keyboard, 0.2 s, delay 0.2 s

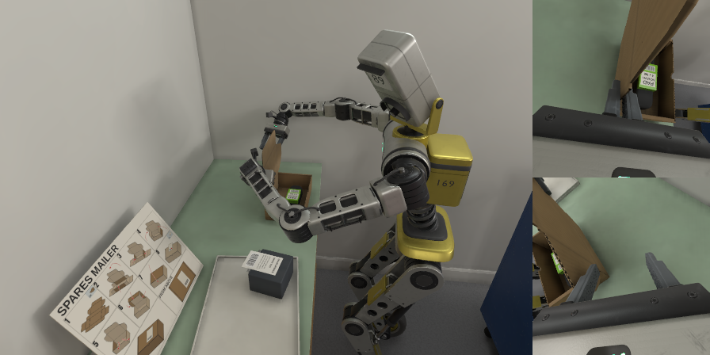R -22 690 1401, -44 66 -61, -79 4 61, 74. L -38 690 1110, 20 67 71, 97 -2 -25, 6. Base. Camera 1641, -3 52 86, 100 5 0

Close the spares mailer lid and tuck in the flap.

R> d14 r1 s9 q6 L> x6
